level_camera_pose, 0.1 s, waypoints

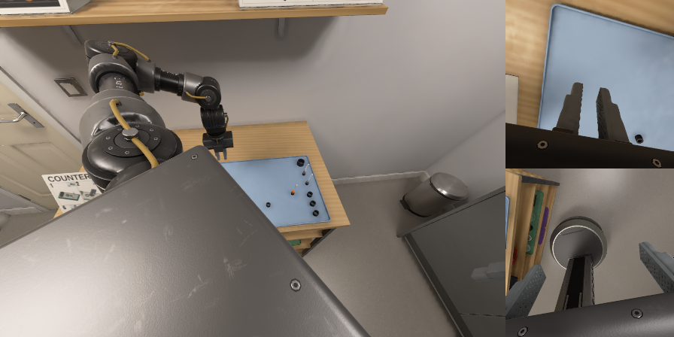R 409 339 -12, 0 100 0, 62 0 -78, 110. L -132 598 499, 0 100 0, 99 0 13, 18. Base. Head 52 54. Camera 752, 0 81 59, 100 0 0
R602585247500600500562500422110 L467649375500600500599500513018 B500500500 E500500

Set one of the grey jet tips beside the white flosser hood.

L488651375500600500599500512018 B499500500 E495500
